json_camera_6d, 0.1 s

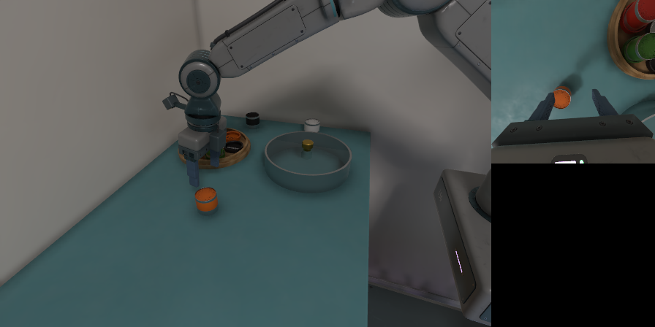R -93 17 614, -7 79 61, 45 -52 72, 72. Base. Camera 1294, -5 -83 -55
{"arm": {"position": [-0.093, 0.017, 0.614], "rotation": [-0.889, -0.324, 0.325, 0.454, -0.520, 0.723], "gripper": 0.072}, "base": [0.000, 0.000, 0.000]}

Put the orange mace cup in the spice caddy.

{"arm": {"position": [-0.093, 0.038, 0.592], "rotation": [-0.890, -0.312, 0.334, 0.454, -0.519, 0.725], "gripper": 0.072}, "base": [0.000, 0.000, 0.000]}
